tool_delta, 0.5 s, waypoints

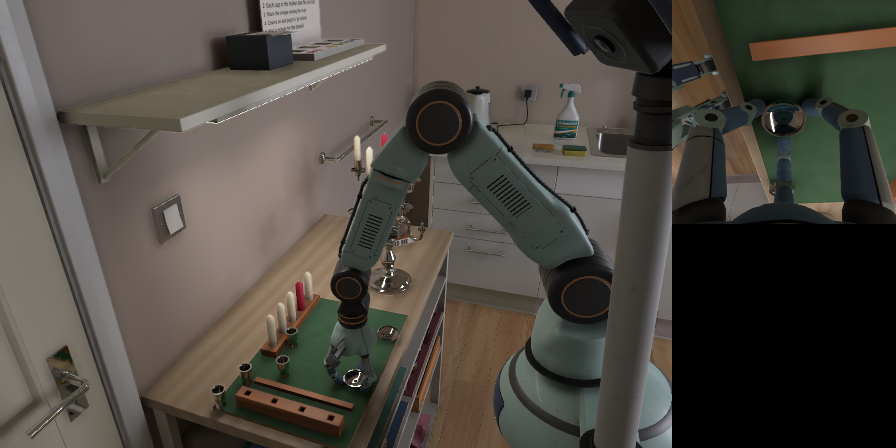R 9 752 799, 0 100 0, -53 0 85, 49, tips 0 -33 147, 28 16 147, -28 17 147. Base. Camera 775, -2 43 90, 100 4 0

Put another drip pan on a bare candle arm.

R500500500500500500483t500512496i485491493m515491494 B500500500
